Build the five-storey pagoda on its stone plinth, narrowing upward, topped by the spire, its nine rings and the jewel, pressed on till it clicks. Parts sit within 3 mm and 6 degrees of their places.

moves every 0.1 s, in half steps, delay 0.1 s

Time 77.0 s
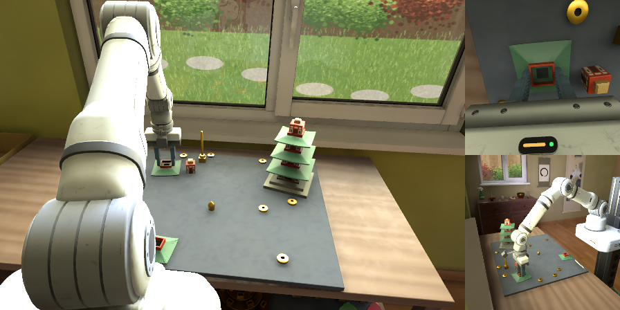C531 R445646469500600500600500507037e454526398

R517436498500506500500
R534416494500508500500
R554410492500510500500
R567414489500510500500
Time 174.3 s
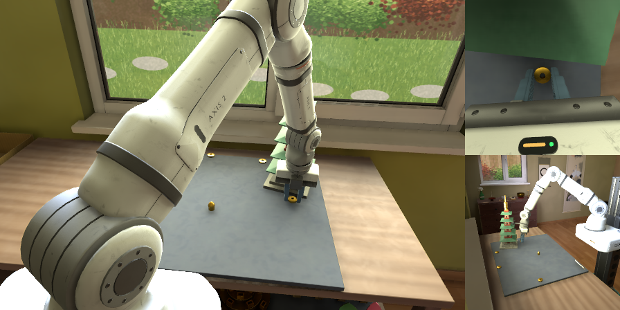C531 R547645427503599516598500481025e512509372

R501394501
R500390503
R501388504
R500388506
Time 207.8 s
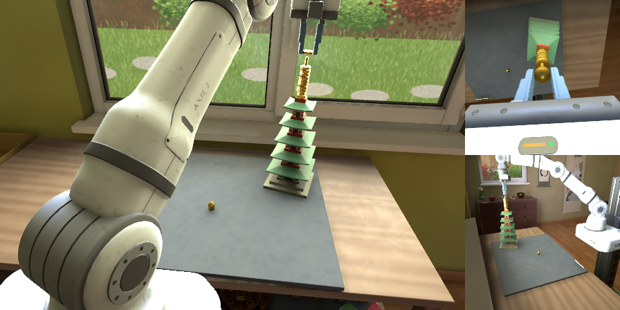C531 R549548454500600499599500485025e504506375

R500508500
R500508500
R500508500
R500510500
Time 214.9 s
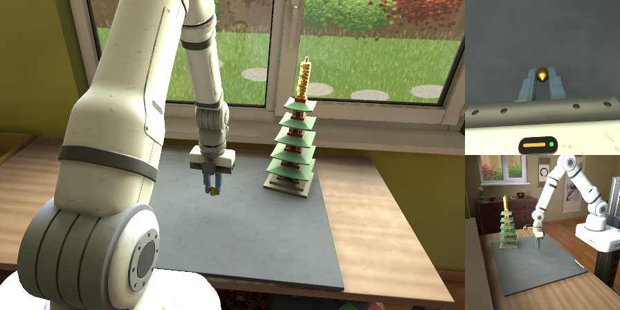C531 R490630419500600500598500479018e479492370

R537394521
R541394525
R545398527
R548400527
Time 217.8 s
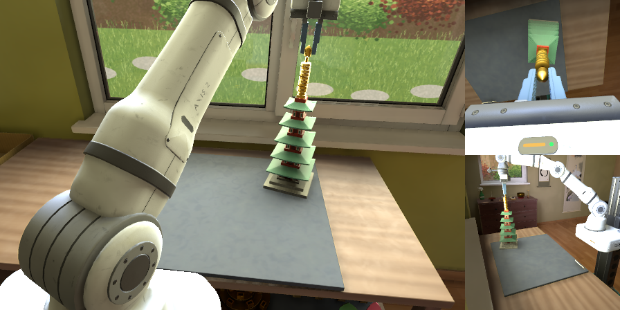C531 R549549454500600500598500479018e504505374

R500510500
R500514500
R501518501499500501500
R501522501
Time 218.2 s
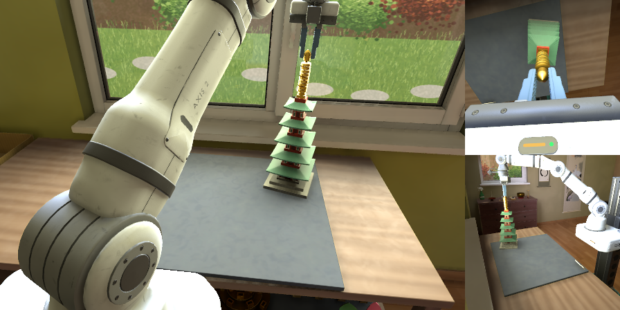C531 R549551454500600500598500479018e503505374

R503528503497500503500
R501532504
R501538504496500501500
R501538504
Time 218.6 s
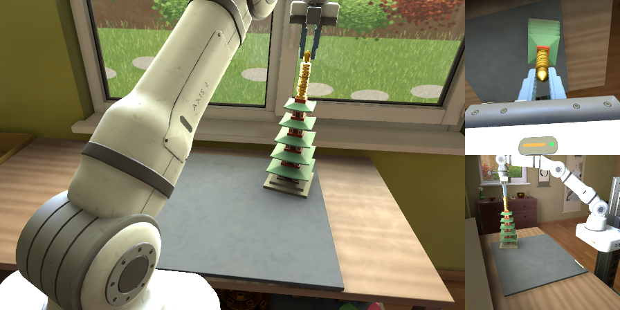C531 R549551454499600500598501479018e504505374

R503536503
hold
hold
hold
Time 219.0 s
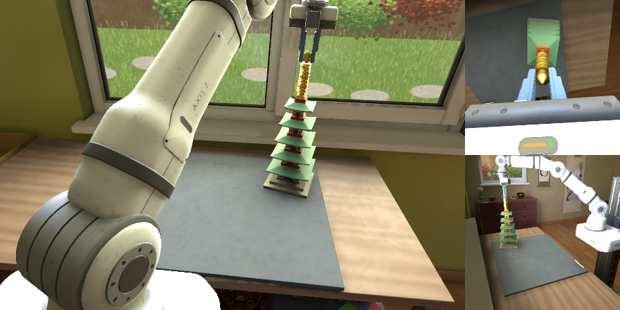C531 R549553454500600499598500479018e504505375

R501520504
R501512501500500500500
R501506501
R500500500501500499500
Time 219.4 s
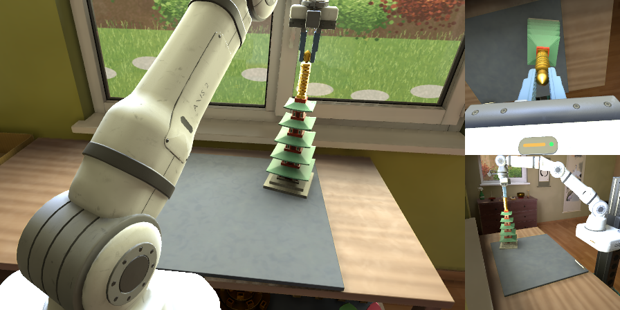C531 R549553454500600499598500479018e504505374

R500496500
R499494499
R500492500
R500492500
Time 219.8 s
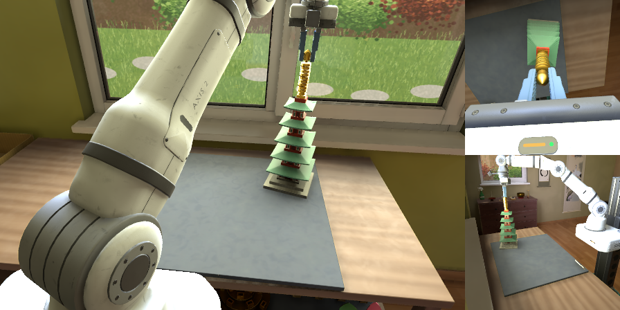C531 R549553454500600499598500479018e503504374

hold
hold
hold
hold
R500494500
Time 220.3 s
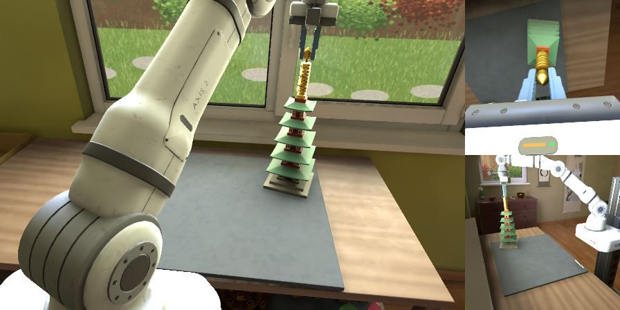C531 R549552454500600500598500479018e503504374

R500490500
R500488500
R500490500
hold
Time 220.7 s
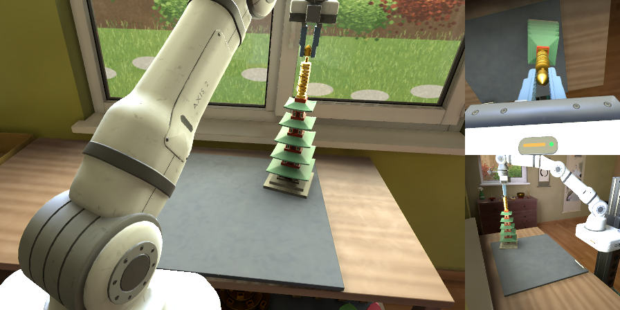C531 R549550454500600500598500479018e503505374

hold
hold
R501502499497500503500
R501504499494500502500
R501508501
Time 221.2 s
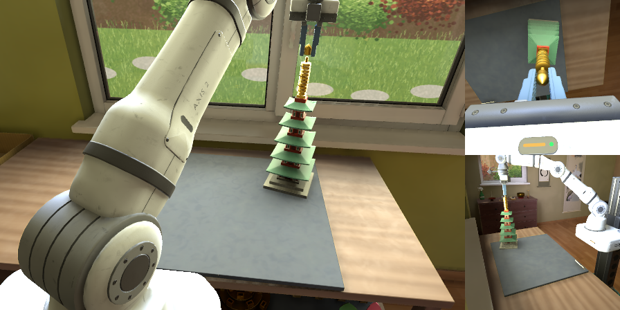C531 R549550454499600498598500479018e504507375

R499508501
R499508499
R501508499
R500510500
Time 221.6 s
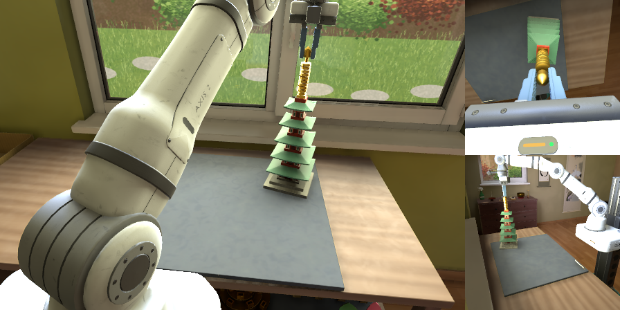C531 R549552454499600497598500479018e504507376

R500510500
hold
hold
hold
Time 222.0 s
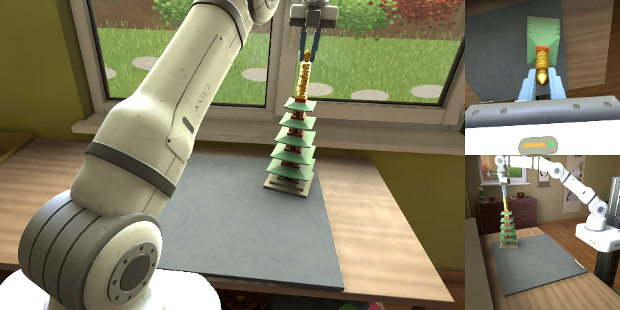C531 R549553454499600497598500479018e504507375

R500500500500500500512
hold
hold
hold
hold
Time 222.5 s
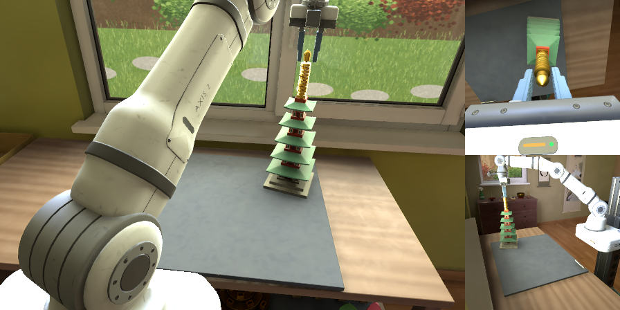C531 R549553454499600497598500479030e504507375

hold
R499494499
R499484499
R500468500
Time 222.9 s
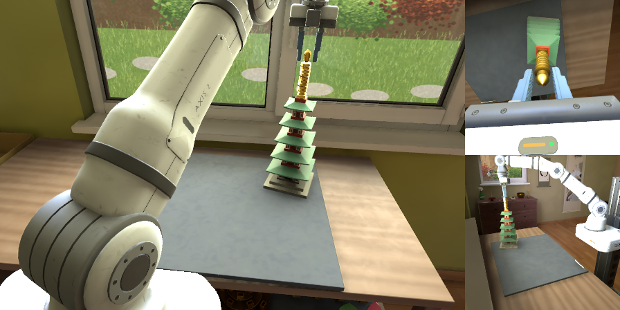C531 R549552454499600497598500479030e504507375

R500458500503500500500
R501458499504500499500
R500468497504500499500
R499482499
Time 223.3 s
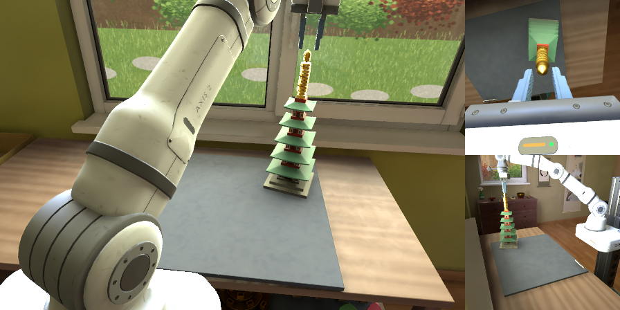C531 R549544454500600499598500479030e505507376

hold
hold
R500500500500500500470
hold
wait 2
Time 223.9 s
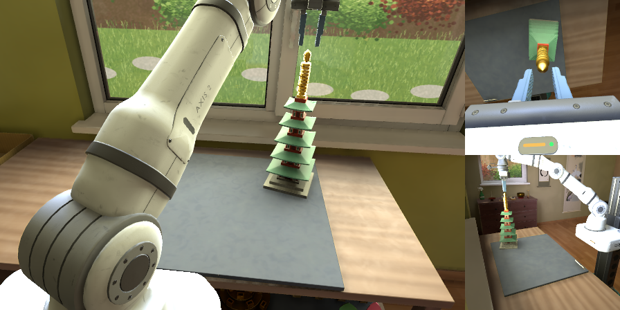C531 R549543454500600499598500479025e505507376

hold
hold
hold
hold
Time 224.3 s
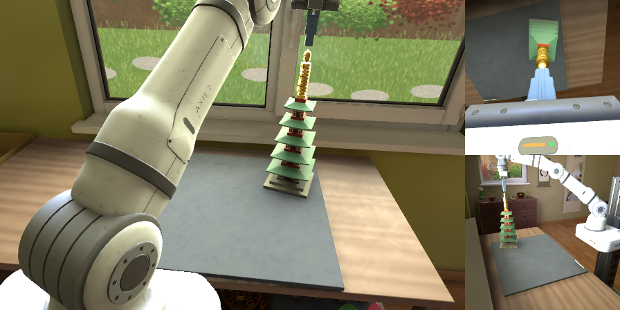C531 R549543454500600500598500479000e505507376

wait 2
R499504499
R499510499
R501512499
R501512499
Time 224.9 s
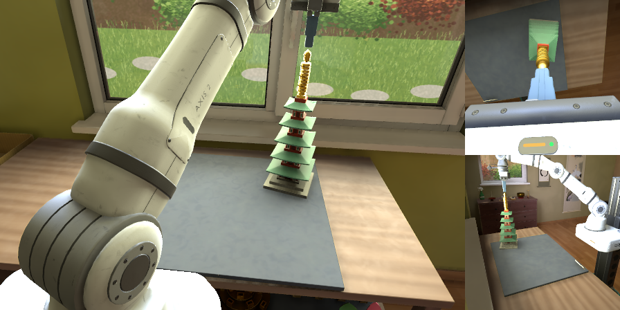C531 R549545454500600499598500479000e504506375

R501516501
R500518500
R500526503
R503532503
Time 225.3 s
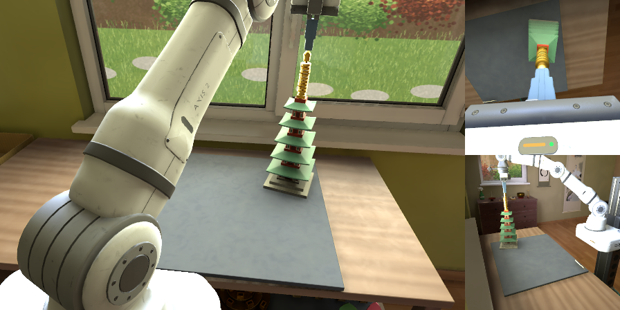C531 R549546454500600500598500479000e504505374

R502538506
R504544507
R504546507
R504548507
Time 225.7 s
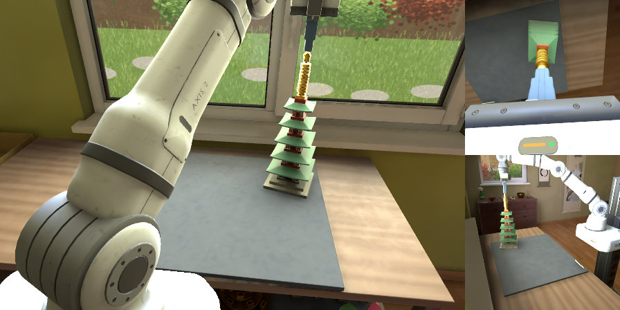C531 R549546454501600501598500479000e504505374

R504548507496500501500
hold
hold
hold
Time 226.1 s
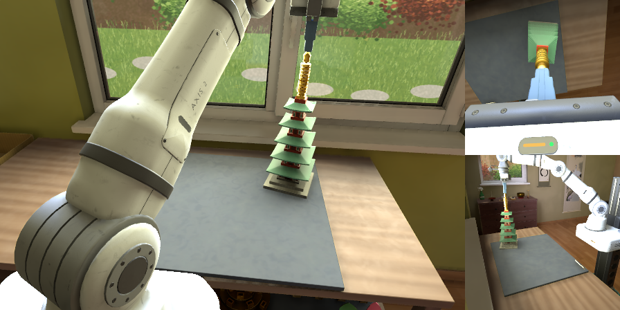C531 R549546454501600502598499479000e503505374

R502540506
R502530506
R502520506
R503510503
R501502501
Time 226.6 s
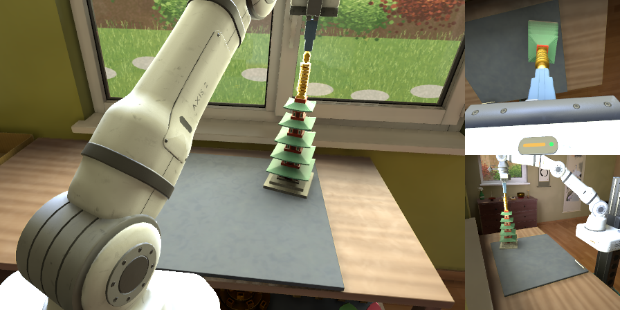C531 R549546454501600500598499479000e504506375

R500494500
R500488500
R499484499500500500530
hold
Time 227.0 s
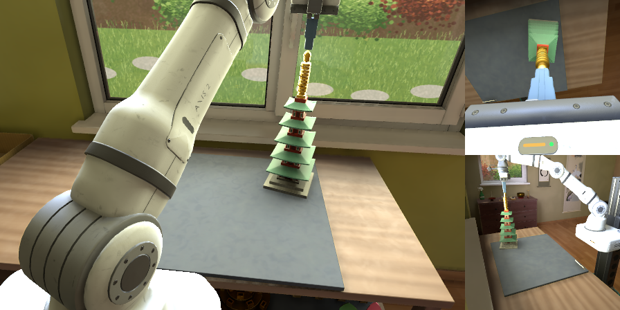C531 R549544454500600499598500479000e504507375

R500496500
hold
hold
hold
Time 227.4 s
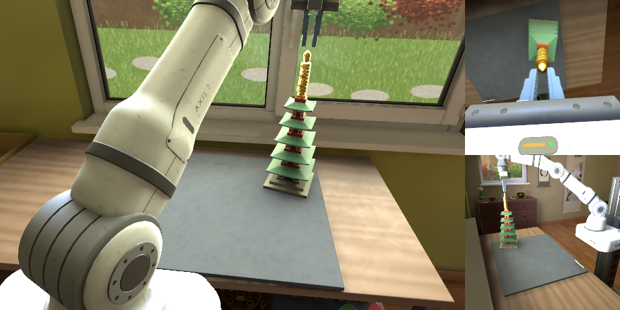C531 R549544454500600500598500479024e504507375

hold
hold
R501502499
R500510500
R500518500
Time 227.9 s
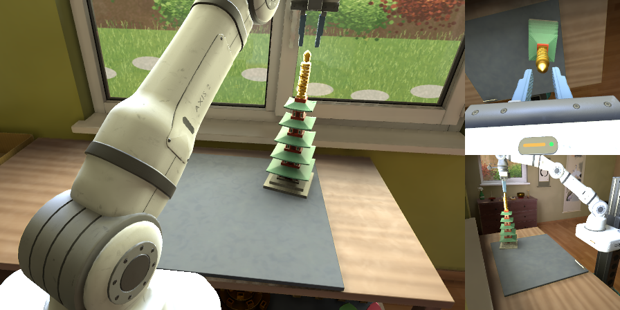C531 R549544454500600499598500479030e504506375

R500524500
R500528500
R500524500
R500516500
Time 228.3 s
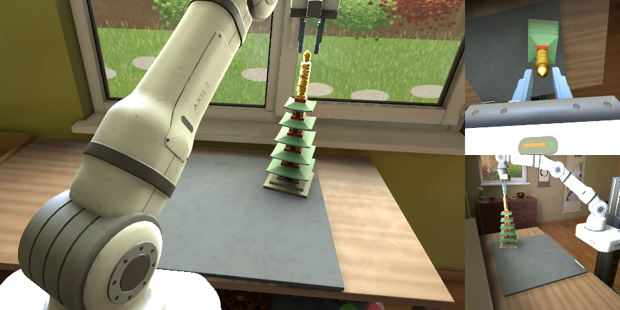C531 R549549454500600499598500479030e503505374

hold
hold
hold
R499500499500500500470
hold
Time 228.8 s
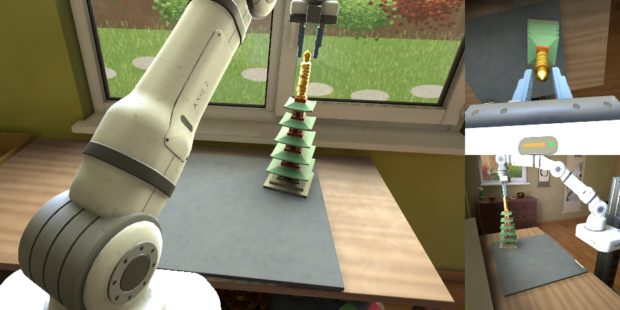C531 R549551454500600499598500479030e503505374

R500500500
hold
hold
hold
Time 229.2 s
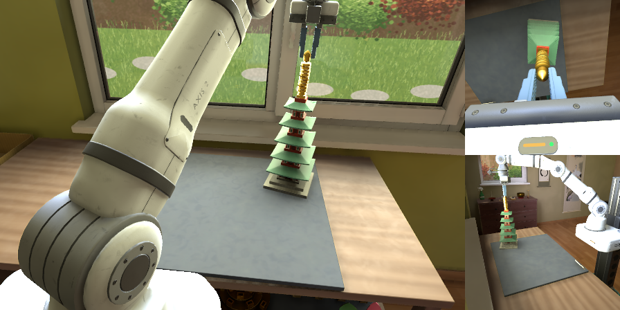C531 R549551454500600499598500479018e503505374

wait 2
R500496500
R500492500
R500490500
R499490499
hold
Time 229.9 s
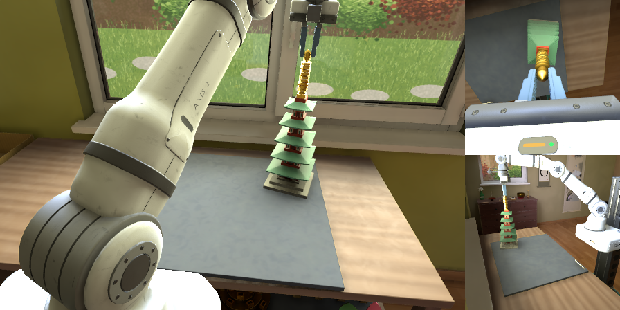C531 R549550454500600499598500479018e503505374

hold
hold
R501498499
R501502499
hold
